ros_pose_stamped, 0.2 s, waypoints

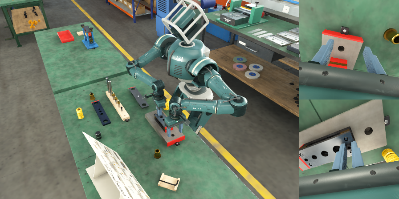R 314 141 86, -2 1 -100, -14 -99 0, 12. L 330 351 100, 1 0 -100, 100 0 1, 66. Base. Camera 860 1149 1067, -34 -72 -61, -89 46 -4
right_pose: {position: {x: 0.3137, y: 0.1407, z: 0.0857}, orientation: {x: -0.997, y: 0.070, z: 0.009, w: 0.002}}
right_gripper: {position: 0.0118}
left_pose: {position: {x: 0.3299, y: 0.3508, z: 0.1000}, orientation: {x: 0.708, y: 0.706, z: 0.002, w: 0.001}}
left_gripper: {position: 0.0658}
base: {forward: 0.0000, left: 0.0000, turn_left: 0.000}

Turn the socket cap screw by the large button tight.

right_pose: {position: {x: 0.3172, y: 0.1404, z: 0.0861}, orientation: {x: -0.951, y: 0.308, z: 0.005, w: -0.003}}
right_gripper: {position: 0.0000}
left_pose: {position: {x: 0.3302, y: 0.3509, z: 0.0997}, orientation: {x: 0.708, y: 0.706, z: 0.001, w: -0.001}}
base: {forward: 0.0000, left: -0.0001, turn_left: 0.000}
